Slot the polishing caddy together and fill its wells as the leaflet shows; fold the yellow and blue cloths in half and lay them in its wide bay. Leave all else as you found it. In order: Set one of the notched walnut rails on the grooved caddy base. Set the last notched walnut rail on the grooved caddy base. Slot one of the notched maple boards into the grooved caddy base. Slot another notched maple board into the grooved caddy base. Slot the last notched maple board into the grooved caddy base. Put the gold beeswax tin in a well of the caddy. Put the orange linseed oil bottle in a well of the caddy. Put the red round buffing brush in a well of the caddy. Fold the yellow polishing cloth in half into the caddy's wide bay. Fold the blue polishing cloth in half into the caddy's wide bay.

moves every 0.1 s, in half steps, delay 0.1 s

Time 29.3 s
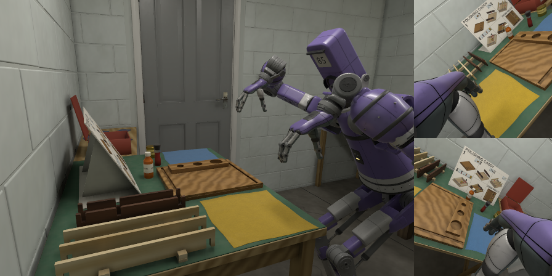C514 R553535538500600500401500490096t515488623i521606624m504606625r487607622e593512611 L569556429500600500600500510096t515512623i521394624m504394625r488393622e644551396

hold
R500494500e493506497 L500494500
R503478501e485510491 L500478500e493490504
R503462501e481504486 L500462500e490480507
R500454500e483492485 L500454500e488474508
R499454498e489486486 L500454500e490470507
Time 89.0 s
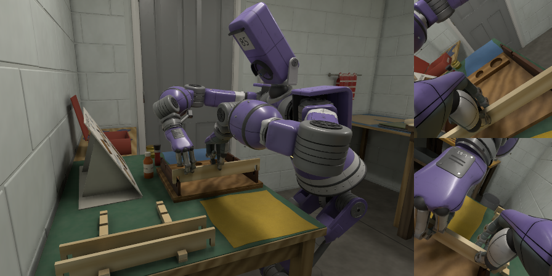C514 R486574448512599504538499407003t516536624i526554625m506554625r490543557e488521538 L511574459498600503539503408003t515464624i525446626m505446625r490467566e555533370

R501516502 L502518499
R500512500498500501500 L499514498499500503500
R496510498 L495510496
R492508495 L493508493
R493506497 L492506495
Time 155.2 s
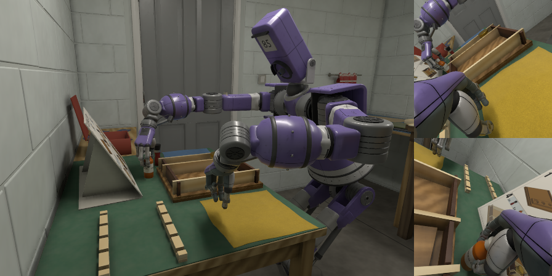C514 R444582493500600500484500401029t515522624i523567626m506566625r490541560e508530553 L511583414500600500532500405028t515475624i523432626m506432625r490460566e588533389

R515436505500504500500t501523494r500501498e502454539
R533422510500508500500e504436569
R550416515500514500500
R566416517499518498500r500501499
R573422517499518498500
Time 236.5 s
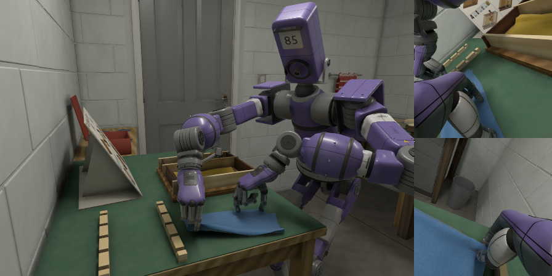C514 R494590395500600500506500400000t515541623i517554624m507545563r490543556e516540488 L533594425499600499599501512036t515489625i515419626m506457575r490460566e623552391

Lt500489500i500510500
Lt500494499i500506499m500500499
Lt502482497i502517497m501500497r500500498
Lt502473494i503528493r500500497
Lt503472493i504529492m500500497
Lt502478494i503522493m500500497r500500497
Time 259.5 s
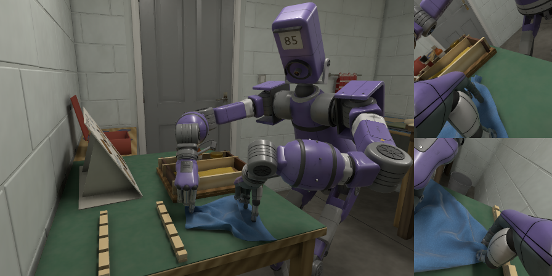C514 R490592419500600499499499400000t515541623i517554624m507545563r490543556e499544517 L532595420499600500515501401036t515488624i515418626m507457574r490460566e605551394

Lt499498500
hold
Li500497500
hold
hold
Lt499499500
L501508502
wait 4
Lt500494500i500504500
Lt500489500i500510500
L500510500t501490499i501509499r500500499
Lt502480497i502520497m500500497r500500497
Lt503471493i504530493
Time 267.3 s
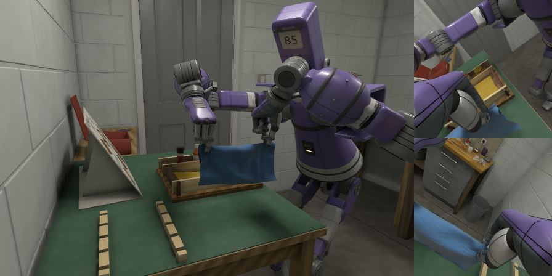C514 R500546417500600500534500406000t515541623i517554624m507545563r490543556e501522508 L545546435500600500536500407000t516460622i517446624m507455563r490457556e612532389

hold
hold
hold
hold
hold
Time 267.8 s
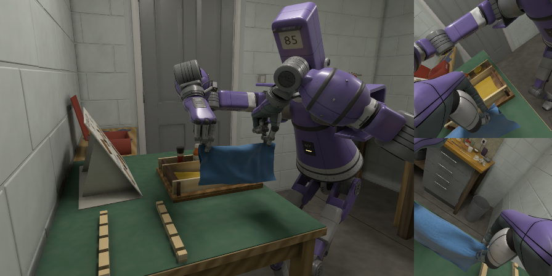C514 R500546417500600500534500406000t515541623i517554624m507545563r490543556e501522508 L545546435500600500536500407000t516460622i517446624m507455563r490457556e612532389

hold
hold
R493500519 L493500519
R486498540 L484498539
R474498562 L476498563e462490511
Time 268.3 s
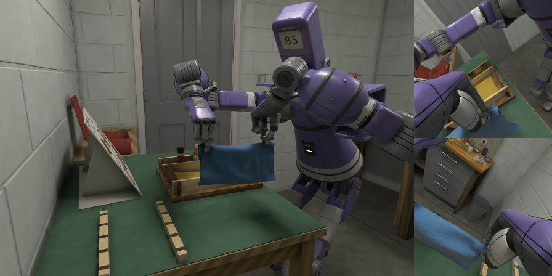C514 R498546421500600500534500406000t515541623i517554624m507545563r490543556e500522511 L544546439500600500536500407000t516460622i517446624m507455563r490457556e609531389

R469498577500498500500 L471498576
R468500583 L469498582500502500500
R469500582 L469498582
R468500580e487504575 L469500582
R468502580 L471502581
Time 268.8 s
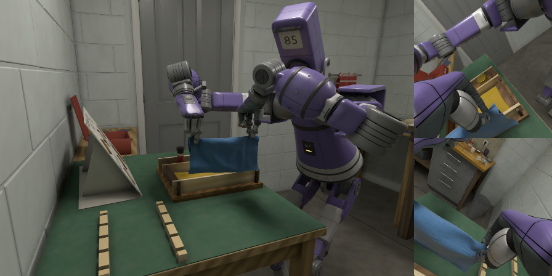C514 R490546443500600500534500406000t515541623i517554624m507545563r490543556e494525531 L536546460501600500535500406000t516460622i517446624m507455563r490457556e593529396

R471508576 L472508575e447490532
R474518570 L475518568e456496528
R483538547 L484538546e475514516
R492556522 L494556520500502500500e495530503
R501562497 L501562497
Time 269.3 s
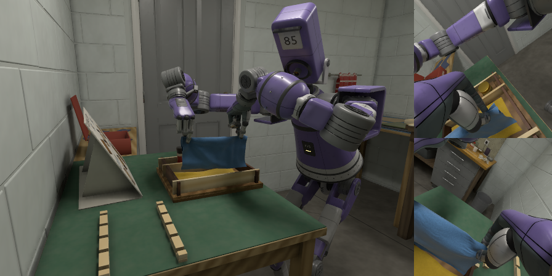C514 R485554457500600500534500406000t515541623i517554624m507545563r490543556e493530545 L531554475501600500535499406000t516460622i517446624m507455563r490457556e584531401

R502556489 L503556491
R503554493 L503554493
R498548504 L499548503
R491542520 L494542520
R488538536 L488538536
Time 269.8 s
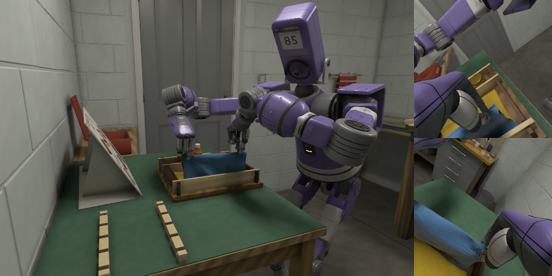C514 R484566457500600500534500406000t515541623i517554624m507545563r490543556e494535546 L531566474501600500535500406000t516460622i517446624m507455563r490457556e586537400

R483534544 L483534544
R483534544 L483536544
R485536543 L485536543
R485536543e509506540 L485536543e476512525
R483534544 L485534543e476510525
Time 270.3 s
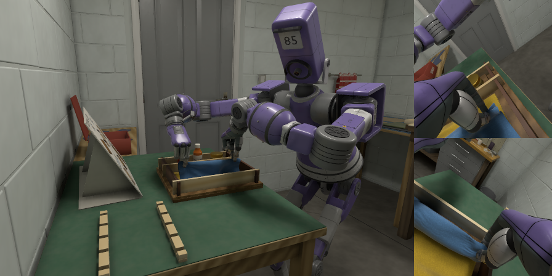C514 R480577469500600500534500406000t515541623i517554624m507545563r490543556e496540558 L526577487501600500534499406000t516460622i517446624m507455563r490457556e578543408

R483534544 L485534543
R486532538 L486530538
R490524528 L488524529
R494512516 L494514516
hold
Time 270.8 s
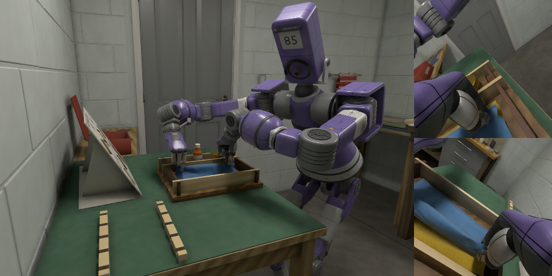C514 R477584478500600500535500406000t515541623i517554624m507545563r490543556e498542565 L523584495501600500534499406000t516460622i517446624m507455563r490457556e573546414

hold
R500500500
hold
R500502500t502514494i503486494m500500502r500499502 Lt501486494i502513494m500500502r500501502
Rt501497499i500502499m500499507r500498506 L500502500t500502500i500498500m500501504r500503506
Rt500485501i498514501m500500507r500498506 Lt499514502i498486502m499501506r500501507
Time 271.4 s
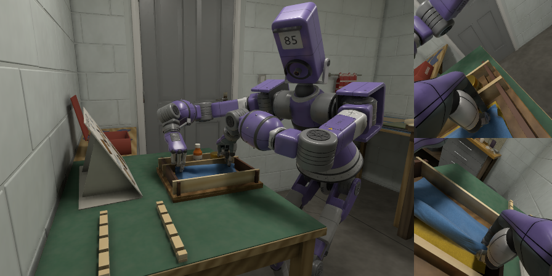C514 R477584478500600500534500406000t515540623i518554624m507544565r490542558e498542565 L523584495501600500534500406000t516461622i517445623m507455565r490458558e573547414

R500496500t500483502i497517502m499499509r500499506 L500498500t499516502i498484502m499501508r500502507
R501482494t500485502i498514502r500499505 L502486496r500501505
R503464491t500494501i500505501 L505472492t500505500i500496500m500501504
R507444486t500499500m500500501 L506456487t500501500m500500502
R507428486i500499500 L508442483
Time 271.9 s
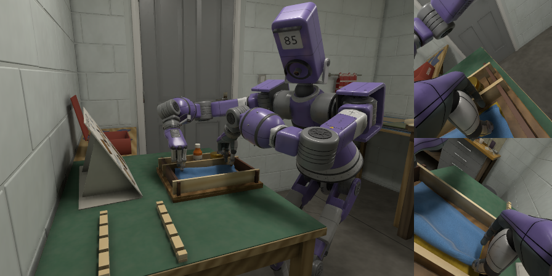C514 R477577476500600500534500406018t515523624i516570626m506543574r490540566e497540563 L524579494501600500535500406017t515476624i515431625m506457573r490460566e574544413

R507416496e494464494 L511430481m500500501
R505416516 L516424477
R504420540 L524420478e513452480
R502430558 L528422477e518452476
R499436568 L532426477
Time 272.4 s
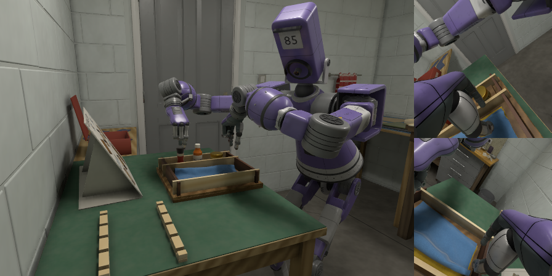C514 R479558481500600500534500406017t515524624i515570626m506543574r490540566e497533564 L528561489500600500535500406017t515476624i515431625m506457574r490460566e575535409

R500446567 L534432478
R500460552 L530448483
R498476534 L521464489
R498488516 L510482493
R499496506500500500500
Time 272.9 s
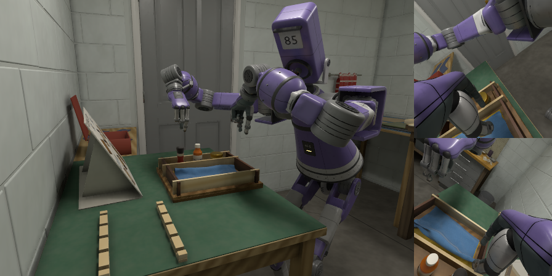C514 R478546494500600500534500406017t515524624i515569626m506543574r490540566e500529573 L535546484500600500535500406017t515476624i515431625m506457574r490460566e580527405

hold
hold
L488514503503500501500t500499500i499501500
L473532506507500503500t500496499i500503499m500500499
L458550508509500503500t500499500i500501500m500499500
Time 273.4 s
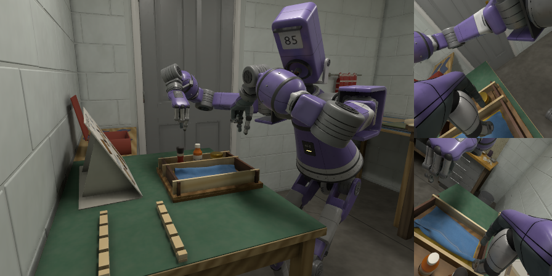C514 R478546495500600500535500406017t515524624i515569626m506543574r490540566e500528574 L533549485500600502534502406016t515475624i515432625m506457574r490460566e579529405

L447562513512500504500t500497500i500503500m500500499
L440568515513500506500t501494499i501506499m500500498r500500498
L440570515513500506500t500501500i500499500m500500501r500500501e490552518
L447572513510498505500r500500501
L454570513510498505500i499496501r500500501
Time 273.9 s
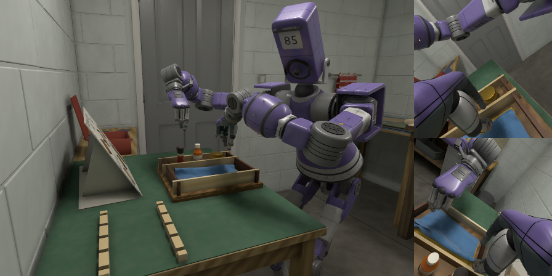C514 R478546495500600500535500406017t515524624i515569626m506543574r490540566e500528574 L518567488496599513534513407013t515473624i516433625m506456574r490460566e576543410

L469562511
L481556508504500502500
L492550505
L495544503
L498538504
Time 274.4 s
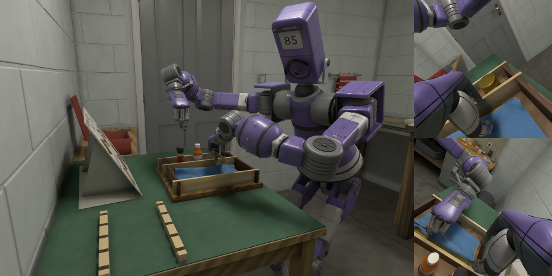C514 R478546495500600500535500406017t515524624i515569626m506543574r490540566e500528574 L513582491495598517534518408016t515474624i515431625m506456575r490460566e577553413

L498532504
L499520503
hold
hold
hold
L500500500494500499500t500496500i500505500
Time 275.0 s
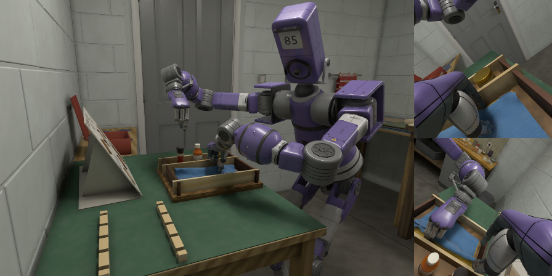C514 R478546495500600500535500406017t515524624i515569626m506543574r490540566e500528574 L513586491494598517534518408016t515474624i515431625m506456575r490460566e577556414

L500502500489500498500e486480504
L498504501486500497500t500496500i500506500
L498506501486500497500t500497500i500506500
L501504502491500497500t500497500i500506500
Li501506500
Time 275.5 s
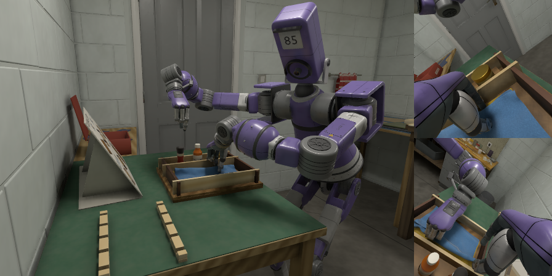C514 R478546495500600500535500406017t515524624i515569626m506543574r490540566e500528574 L513587491497600507535507406007t515470624i515439626m506456575r490460566e574551415

Lt500497501i501506500
Lt500497501i501506500
Lt500496500i501506499
Lt500494500i501506499
Lt500494500i501505499
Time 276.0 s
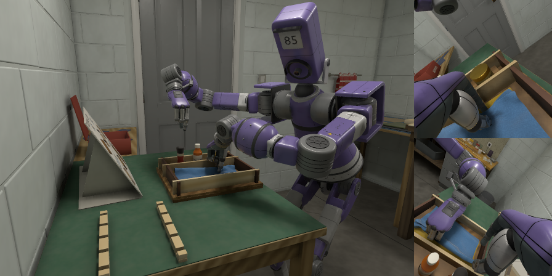C514 R478546495500600500535500406017t515524624i515569626m506543574r490540566e500528574 L513587491497600506535507406000t515465625i517448626m506456575r490460566e574551415

Lt500494500i500504499
Lt500492499i500505498
Lt500490499
Lt500492497i501506498m500500499
Lt502484494i503515495m500500497r500500498
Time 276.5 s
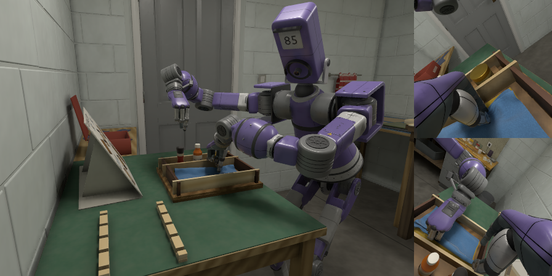C514 R478546495500600500535500406017t515524624i515569626m506543574r490540566e500528574 L513587491497600506535507406000t515461626i516446626m506456575r490460566e574551415

Lt503477490i505524490r500500497
Lt503475489i504524489m500500497r500500497
Lm500500497r500500497
Lm500500497r500500497
Lt503473489i505524489m500500497r500500497
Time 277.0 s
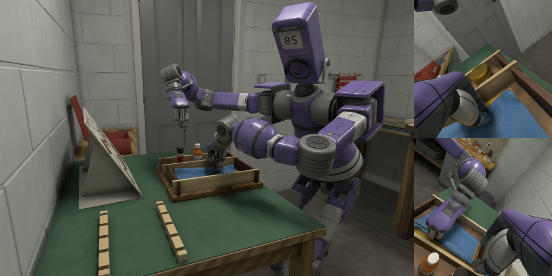C514 R478546495500600500535500406017t515524624i515569626m506543574r490540566e500528574 L513587491497600506535507406000t515462625i517448626m506456570r490460562e574551415

Lt504469485i506529485m500500497r500500497
L500498500t504468485m500500497r500499497
L498494501503500501500m500500497
L498490501506500501500m500500497r500499498
L498488504506500501500r500499498
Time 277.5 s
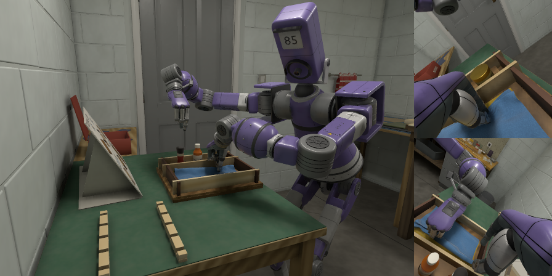C514 R478546495500600500535500406017t515524624i515569626m506543574r490540566e500528574 L513587491497600507535507406000t515462625i517449626m506456566r490459558e574551415

L498486504506500501500m500499498
L496484505507500503500r500499499
L494484506508500502500r500499499
L494484509508500502500
L495484510508500502500
